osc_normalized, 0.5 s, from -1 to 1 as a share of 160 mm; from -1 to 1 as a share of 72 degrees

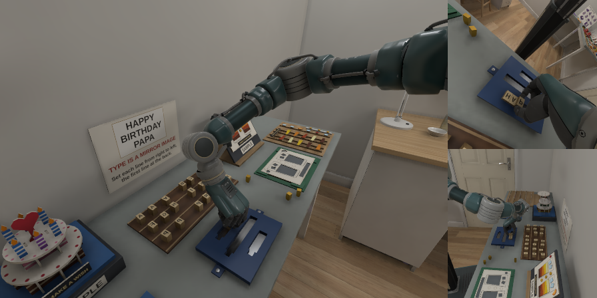R 438 -128 835, 13 -3 -99, -95 27 -13, 8, tips 16 30 124, 15 63 125, 6 45 63, -10 43 56, -22 42 51. Base. Camera 344 265 1284, 24 -84 -49, -96 -28 1

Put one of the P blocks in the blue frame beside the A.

[0.019, -0.024, -0.030, 0.022, 0.083, 0.000, 1.00, 0.000, 0.000, 0.000, 0.000, 0.000, 0.000, 0.000, 0.000, 0.000, 0.000, 0.000, 0.000, 0.000, 0.000, 0.000, 0.000, 0.000, 0.000]
